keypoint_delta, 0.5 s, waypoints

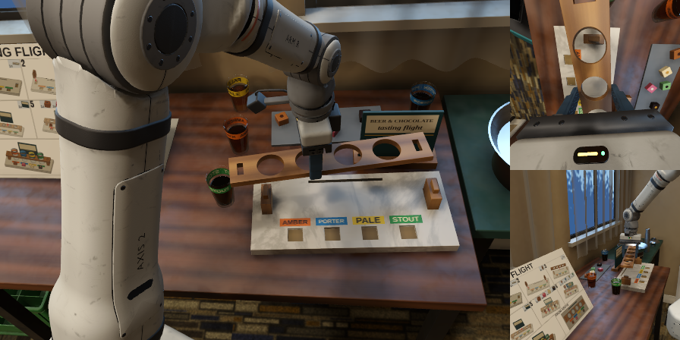R 37 636 539, 0 100 0, -8 0 100, 59. Base. Camera 789, -8 77 63, 99 10 0

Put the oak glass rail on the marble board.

R538563495491499514509499487 B500500500
